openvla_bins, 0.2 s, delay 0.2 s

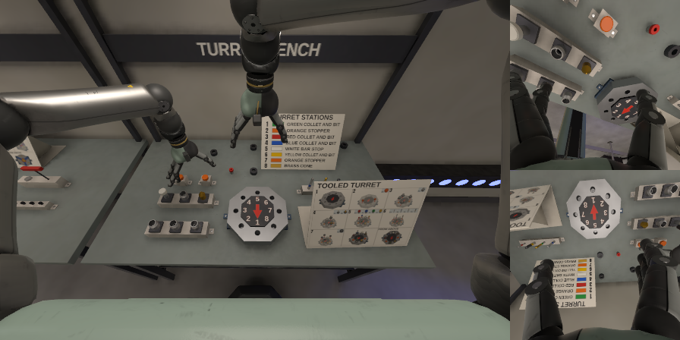R 11 -93 496, 0 64 77, -100 0 0, 126, tips 0 -75 145, 23 74 147, 0 74 147, -23 74 147. L -242 6 693, 11 67 73, 87 -42 26, 126, tips 0 76 145, 23 -103 129, 0 -74 147, -23 -103 129. Base. Head 0 50. Camera 751, 0 -64 -77

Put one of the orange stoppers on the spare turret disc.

128 128 128 128 128 128 255 128 128 128 128 128 128 128 128 128 128 128 128 125 122 128 132 123 132 255 128 128 128 128 128 128 128 128 128 128 128 128 128 128 128 128 128
